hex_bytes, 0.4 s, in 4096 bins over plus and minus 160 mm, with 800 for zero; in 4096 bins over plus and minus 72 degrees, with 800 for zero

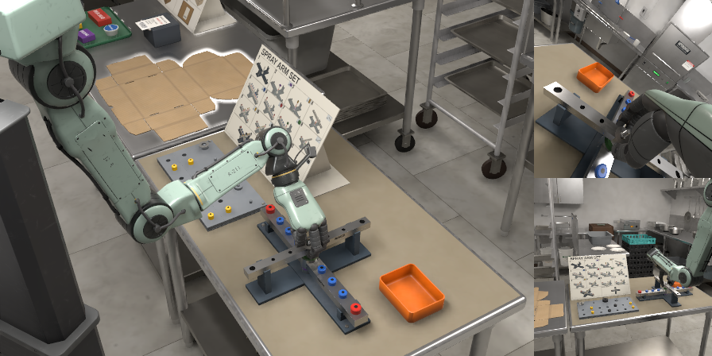R 51 1173 1221, 0 100 -1, 48 -1 -88, 26, tips 19 32 148, 31 77 149, 7 77 150, -13 51 67. Base. Camera 1265, -3 62 78, 100 4 0

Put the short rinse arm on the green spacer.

7FE8007E2800800800C0C7EA6AB86181A8B08338068B5842800800800800800800
